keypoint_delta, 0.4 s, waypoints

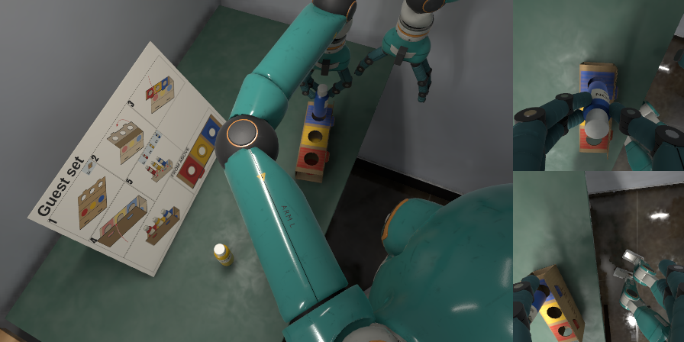R 245 672 522, -1 100 0, 88 1 -48, 126, tips 0 -75 145, 12 73 147, -12 74 147. L 95 685 516, 0 100 0, 98 0 -21, 21, tips 0 19 144, 12 -15 145, -12 -22 147. Base. Camera 828, -8 90 42, 100 8 0

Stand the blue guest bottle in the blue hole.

R500500500t500500500i500500500m500500500 L500521500484500503514500497t500488495i500502499m500515495 B500500500
